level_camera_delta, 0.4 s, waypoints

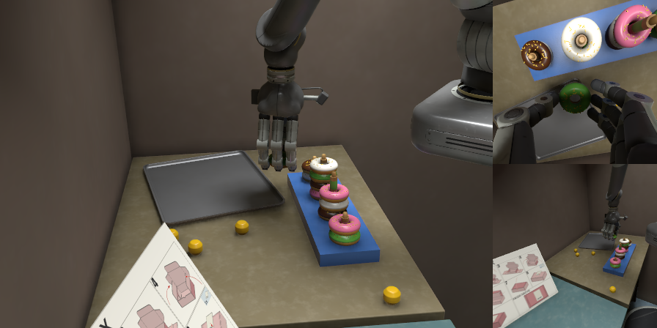R 61 502 1179, -1 100 0, -19 -1 -98, 55, tips 0 -40 176, 30 37 178, 0 38 178, -30 36 178. Camera 629, -1 40 91, 100 3 0

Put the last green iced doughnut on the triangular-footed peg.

R559461434500523499484t500502500i500500500m500497500r500500500
